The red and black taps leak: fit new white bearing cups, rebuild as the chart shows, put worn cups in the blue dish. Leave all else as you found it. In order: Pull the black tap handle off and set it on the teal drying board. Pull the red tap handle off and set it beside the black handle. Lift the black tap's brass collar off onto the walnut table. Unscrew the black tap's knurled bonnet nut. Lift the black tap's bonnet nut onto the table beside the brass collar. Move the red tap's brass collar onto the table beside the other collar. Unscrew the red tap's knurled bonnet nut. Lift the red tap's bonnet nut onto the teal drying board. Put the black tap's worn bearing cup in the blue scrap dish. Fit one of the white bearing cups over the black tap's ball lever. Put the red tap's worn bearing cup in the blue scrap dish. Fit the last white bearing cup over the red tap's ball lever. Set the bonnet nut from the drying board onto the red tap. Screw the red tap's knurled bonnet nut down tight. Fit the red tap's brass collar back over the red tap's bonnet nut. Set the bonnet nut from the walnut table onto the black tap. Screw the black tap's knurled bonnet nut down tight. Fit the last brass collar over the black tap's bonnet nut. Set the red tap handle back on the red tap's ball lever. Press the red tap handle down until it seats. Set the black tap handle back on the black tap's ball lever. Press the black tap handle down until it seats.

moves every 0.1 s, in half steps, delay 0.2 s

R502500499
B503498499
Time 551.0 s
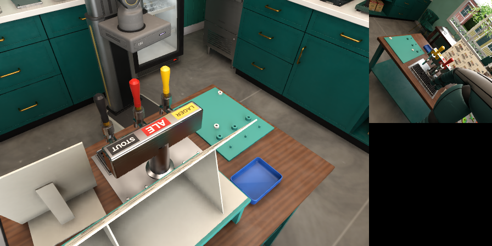C544 R390578506500600500573500432080t513490603i518589604m503590605e425543574

B509494497
R502500495 B519487494
B528481491
B537475489
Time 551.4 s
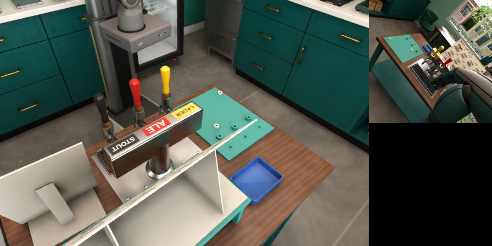C544 R390578501500600500572500431080t513490603i518589604m503590605e426543570

B544470487
B549466485
B553463483
B556461482
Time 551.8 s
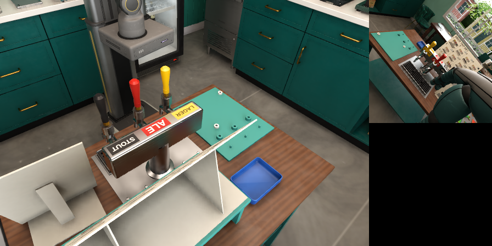C544 R392578479500600500570500428080t513490603i518589604m503590605e430543548

B556461482
B555462483
B552464484
B547468485
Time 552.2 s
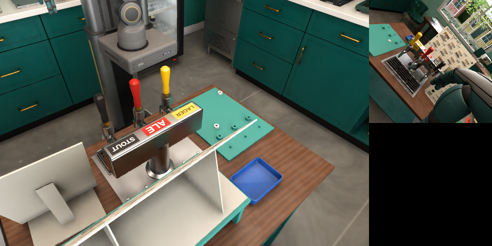C544 R392578456500600500566500425080t513490603i518589604m503590605e433543520

B541472487
B534477490
B525483493
B515490495
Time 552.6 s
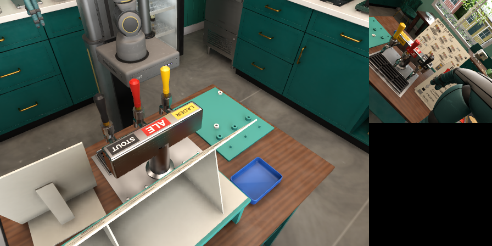C544 R391578434500600500563500422080t513490603i518589604m503590605e435543499

hold
hold
B500500500
hold
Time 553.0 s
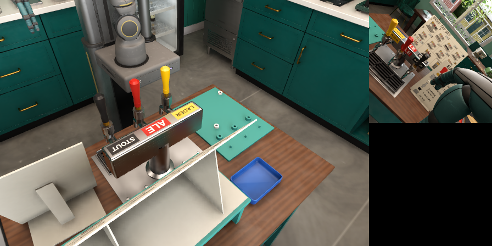C544 R391578432500600500563500422080t513490603i518589604m503590605e435543494

Ri501500500
Rm501500500
Ri502500500m502500500
hold
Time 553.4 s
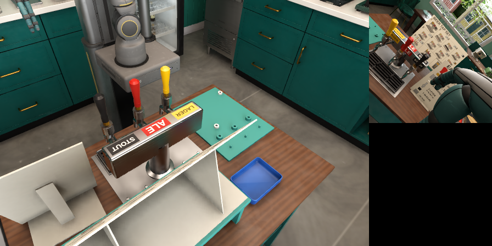C544 R391578432500600500562500422080t513490603i518589604m504590605e435543494

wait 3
R503500497i500499500
R512500487t500506501i500491501m500494500
R527500472500502500500t500511501i500486501m500488500
R548500448t500512501i500486501m500488500
R568500429500506500500t500512500i500488500m500488500
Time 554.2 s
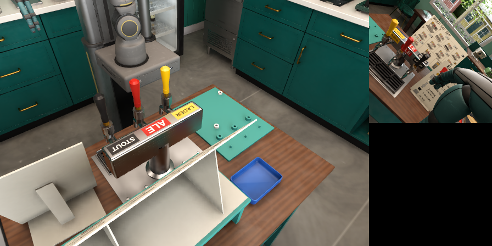C544 R391578431500600500562500422080t513492604i520584605m505587605e436543494

R586500413500508500500t500512500i500495500m500488500
R597502405500508500500t500505500i500496500m500493500
R604504400500510500500t500506500i500496500m500495500
R608508400500510500500t500504500i500497500
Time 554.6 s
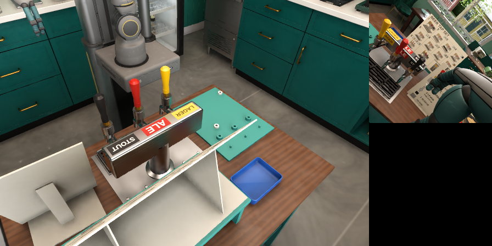C544 R401578421500600500560500420051t513507605i520571605m505572605e439543493

R611512401498510501500t501518498i500492499m500492498
R613518405498510501500t500501500i500499500m500499500
R613522407498510501500t501514498i500492499m500492499
R615528410498510501500t499493500i500503500m500502501
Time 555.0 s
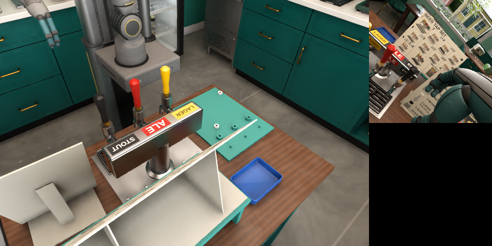C544 R420580403500600501555501417034t513518604i520564605m505565604e440543491

R613534416497510499500
R606542425497510499500
R588548441
R568552455
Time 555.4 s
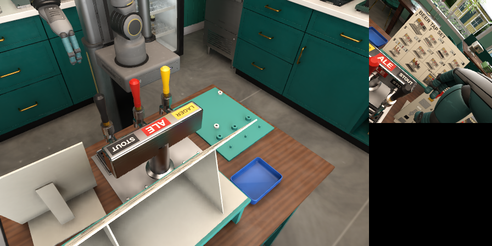C544 R437585390500600501551501414041t512513604i520567605m505566605e439544486

R543550472498504501500
R522542485
R509528494
R502514499500500500500
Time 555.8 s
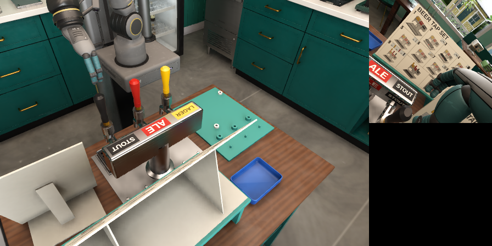C544 R446593384500600500549500413043t512512604i520567605m505567605e439545483

hold
hold
hold
R493512499
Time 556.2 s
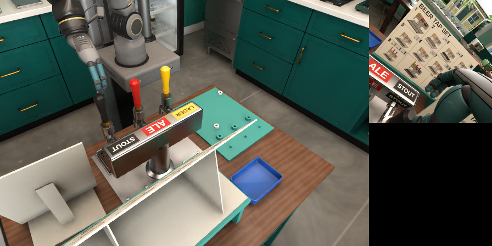C544 R446594384500600500548500413043t512512604i520567605m505567605e439545483

R488526498
R487548499
R490566497e484504493
R495574498
R497570499
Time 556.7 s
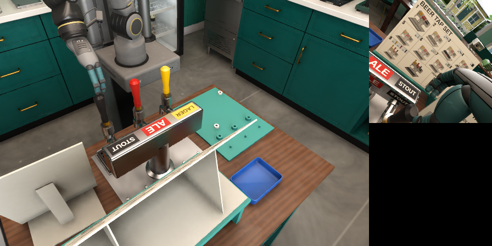C544 R445600384500600500549500413043t512512604i520567605m505567605e438545482

R500556500
R502540499
R502524499
hold
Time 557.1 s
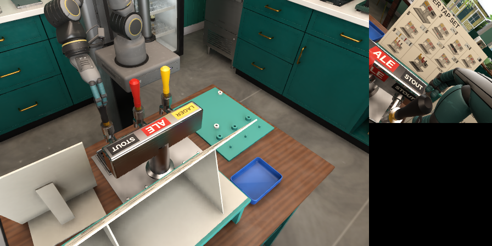C544 R444610384500600500548500413043t512512604i520567605m505567605e435546481

hold
hold
hold
R502500499499500498500t500505500i500495500m500495500
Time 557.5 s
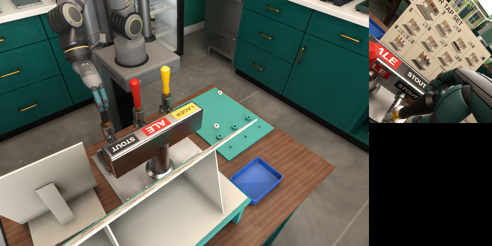C544 R444612384500600500548500413043t512512604i520567605m505567605e435546481

hold
Rm500495500
R499498498500502500500t500504500i500496500m500495500
Rt500504500i500496500m500495500
Ri500496500m500495500
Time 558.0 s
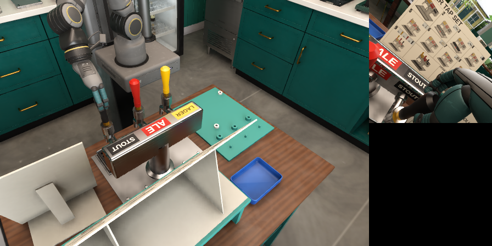C544 R444612384501600500548500412031t512517604i520561605m505560605e435546481

R500500500t500503500i500496500m500495500
Rt500503500i500496500m500495500
Rt500503500i500496500m500495500
Rt500499500i500496500m500500499
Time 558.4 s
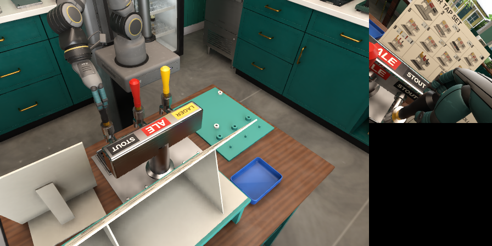C544 R444612384500600500548500412024t512519604i520557605m505556606e435546481

Ri500496500m500500499
Rt501506499i500498500m500496499
R502498499t502519495i499494498m500491497
R502496499t502520495m500490497
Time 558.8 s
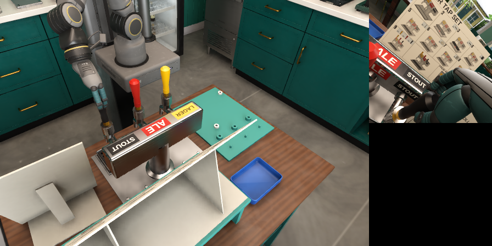C544 R444612384500600500548500412024t512518604i520554605m505554605e435546481

R502494499t502521494i499492497m499490496
R499490498t502521494i499490497m499489496
R499488498t502524492i498489496m499487494
R499484498t502526490i498487495m500486493
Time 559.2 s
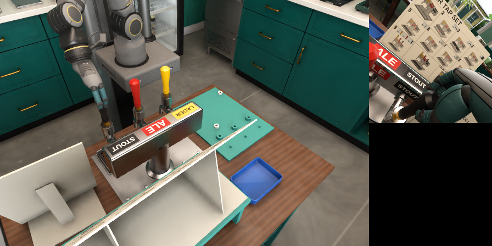C544 R444611384500600500548500412020t513521604i520555605m505553605e436546481

R502480499t503529489i498486495m500485493
R503482501
R502484499
R500480500t503529488
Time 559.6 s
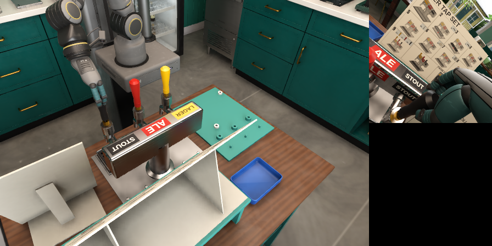C544 R444609384500600500548499412019t513521604i521554605m506553605e436545481

R500478500
R499478498
hold
R502492499
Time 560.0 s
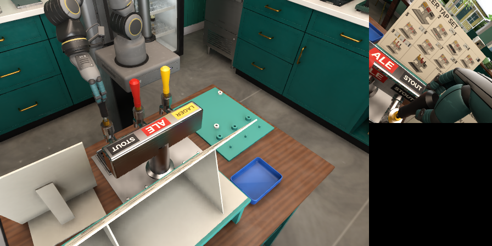C544 R444605384500600500548500412019t513522604i521554605m506553605e436545482

hold
hold
hold
hold
R516498498t502524491i497488496m498487494
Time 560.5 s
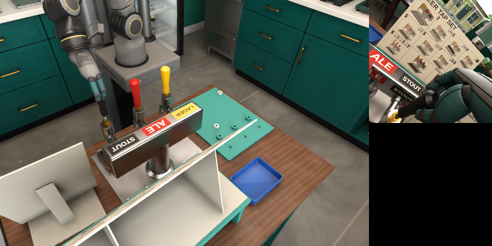C544 R444605384500600500548500412019t513522604i521554605m506553605e437545482

R538496498500498500500t502522493i497490497m499488495
R569492496500496500500t502520494i498491497m499489495
R597490495500496500500t502518494m500490495
R623488495500494500500t501517495i499492498
R639490496500492500500m500491496
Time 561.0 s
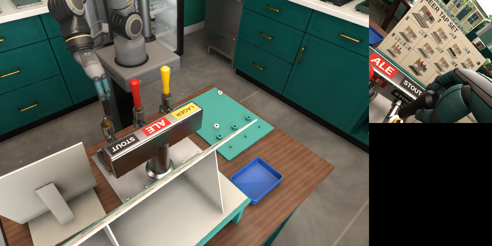C544 R451604383500600500549500413020t513521604i520555605m505553605e438545482

R644492500500490500500t501516495
R647498505500488500500i499493498
R648502509499488498500t501516496
R649508515499488498500m499492497
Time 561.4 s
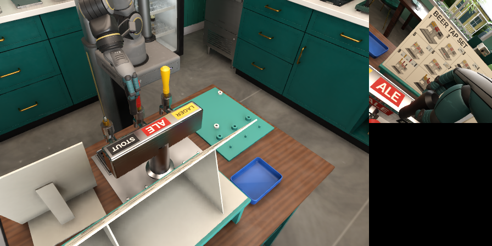C544 R475603383500600500553500415020t513521604i520555605m506553605e442546479

R646514521499488498500
R644520526500488500500
R642528531500488500500
R640534536500488500500
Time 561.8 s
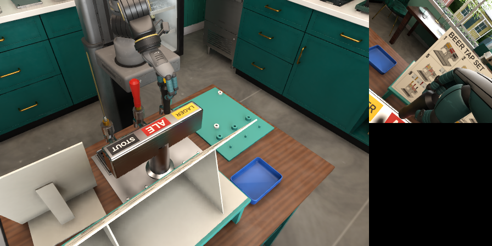C544 R495604385500600500558500418020t513521604i520554605m505553605e446547475

R636542542500488500500
R633548546497488499500
R627554552499488498500
R623560554499488498500e550524475
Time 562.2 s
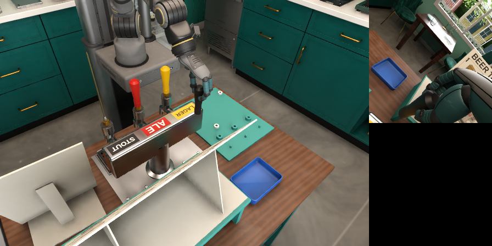C544 R520611391500600500564500423020t513521604i520554605m505553605e453550470

R618566558500488500500e553526476
R615572559500488500500
R609578562500488500500
R604584564499490498500
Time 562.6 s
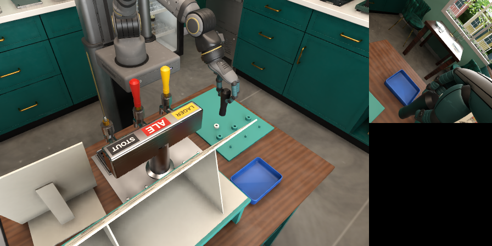C544 R537620399500600500568500426020t513521604i520554605m505553605e461554466

R595590565499490498500
R588596562500490500500
R577602557500490500500
R563606550500492500500t500515496
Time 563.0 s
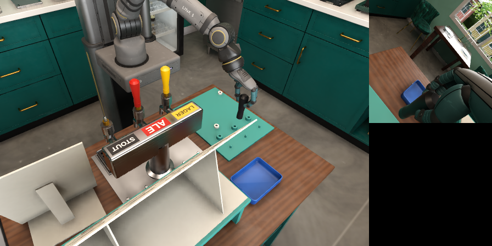C544 R553633409500600500572500430020t513521604i520555605m505553605e472559465

R543602537499494498500
R526592522
R511572511
R504552505500498500500
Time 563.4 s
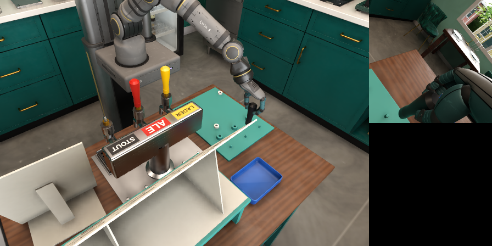C544 R563651416500600500575500434020t513521604i520554605m505553605e482566465

R501530502
hold
hold
hold
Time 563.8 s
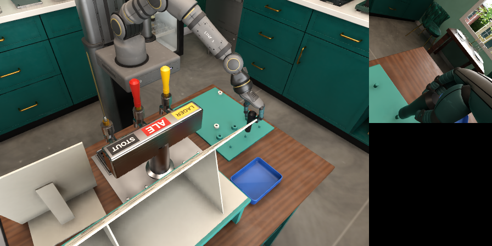C544 R564658417500600500575500434020t513521604i520554605m505553605e485569464

hold
hold
hold
R497498497
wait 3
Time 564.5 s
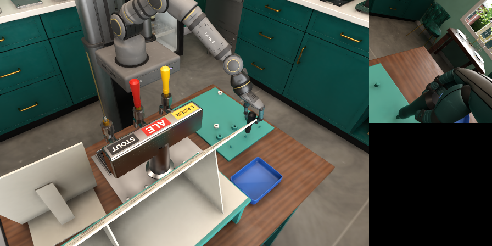C544 R564658417500600500575500434020t513521604i520554605m505553605e485569464

hold
R499500498
R499504498
R499508498
R497510499
R497510499
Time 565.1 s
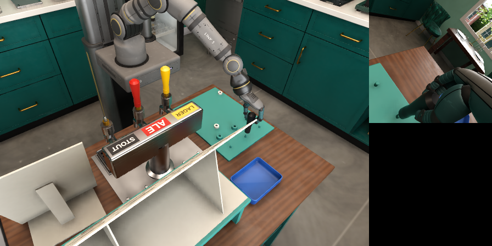C544 R564659417500600500575500434020t513521604i520554605m505553605e485569464

R497512497
R497512497
R498512496
R497510499
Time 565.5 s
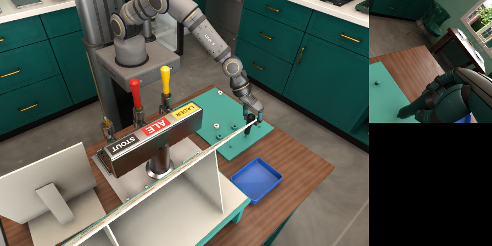C544 R564660417500600500575500434020t513521604i520554605m505553605e485570464

R499510498
R497508499
R499508498
R497508499
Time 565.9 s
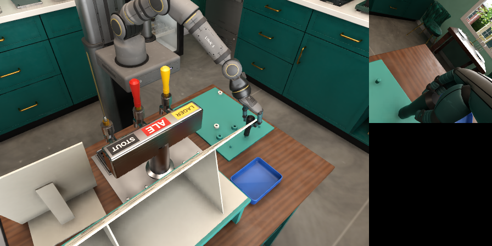C544 R564662416500600500575500434020t513521604i520554605m505553605e486571464

R500508500
R498510501
R500510500
R500510500502500499500
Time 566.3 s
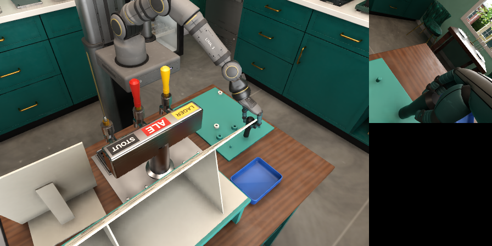C544 R563664416500600500575500434020t513521604i520554605m505553605e487572464

R499510498
R497508499
hold
hold
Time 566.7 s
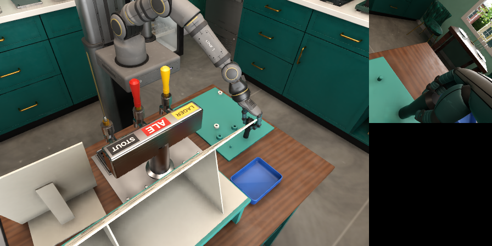C544 R564666416500600501575500434020t512521604i520554605m505553605e487573463

hold
Rt501508498i499497499m500496498
R500502500500498500500t500499500i500499500m500499500
Ri500501500m500501500
Rt500499500i500502500m500502500
Rt500499500i500503500m500503500
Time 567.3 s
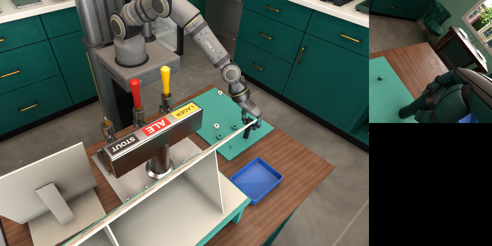C544 R564666416500600501576500435023t512519604i520555605m505554605e487573463

R497498499t500498500i500503500m500503500
R497482499500502500500t500492500i500508500m500510500
R497464499i500509500m500511500
R497442499i500508500
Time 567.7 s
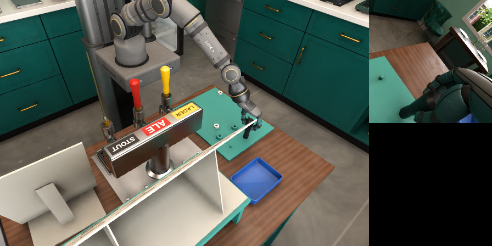C544 R563666416500600501576500435029t512517604i520559605m505558605e487572463

R495426498500502500500t500498500
R476406495500504500500
R456392492500508500500
R431384489500512500500
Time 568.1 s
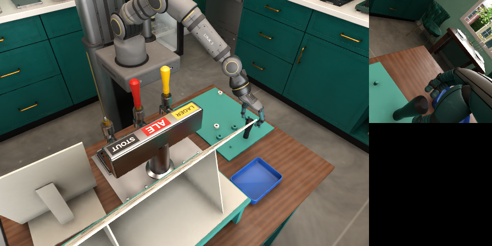C544 R563655416500600500575500434043t512511604i520567605m505567605e483567464

R414384485500516500500e416428527
R401388484501518502500
R394392483501520502500
R387398481501520502500
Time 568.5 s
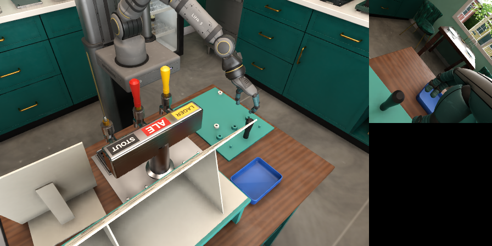C544 R549635414501600500569499427043t512512604i520567605m505567605e471556469

R382402481501520502500
R380406480501522502500
R377410479501522502500
R375414479501522502500
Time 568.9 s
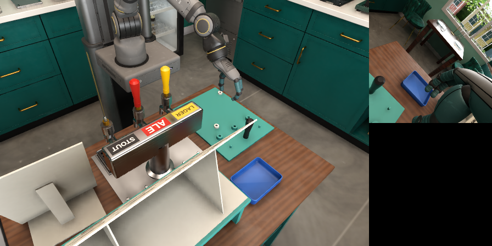C544 R533621411501600500561499421043t512512604i520567605m505567605e458547478

R371418479501522502500
R368422478501520502500
R366426479500520500500
R363432476500520500500
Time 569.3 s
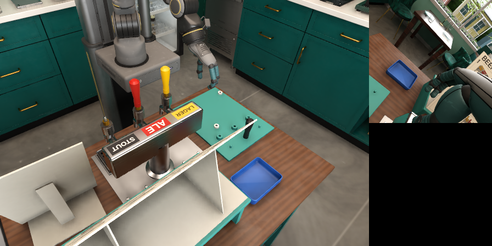C544 R513608409500600500552500414043t512512604i520567605m505567605e451543490

R361440476500522500500
R358450475501522502500
R357460476501522502500
R359480477501518502500
